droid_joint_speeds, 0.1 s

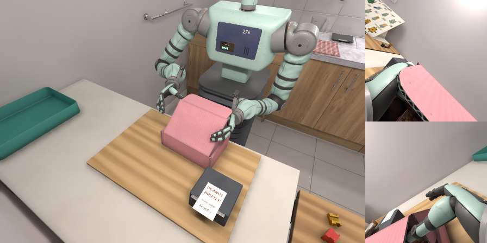R joints 13 35 -31 131 7 -52 138, 455 -83 155, 47 86 -21, 87 -49 -3, 81, tips 13 -11 103, 18 88 105, 3 89 105. L joints -1 1 -21 119 -18 -27 118, 478 76 144, 67 -74 2, -74 -67 -2, 81, tips 13 11 103, 18 -90 104, 4 -89 106. Torso joints 286. Base. Camera 940 244 600, -64 -38 -67, -53 85 2

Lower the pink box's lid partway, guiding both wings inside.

[1.24, 1.50, -0.26, 0.10, 2.43, -0.01, -0.30, 0.04, 0.000, 0.020, 0.005, 0.002, -0.016, 0.002, 0.000, -0.025, 0.000, 0.02, 0.01, 0.00, 0.03, 0.03, -0.05, 0.00, 0.00, 0.000, 0.000, 0.000, 0.000, 0.000, 0.000, 0.000, 0.000, 0.000, -0.010, 0.000, 0.000, 0.00]
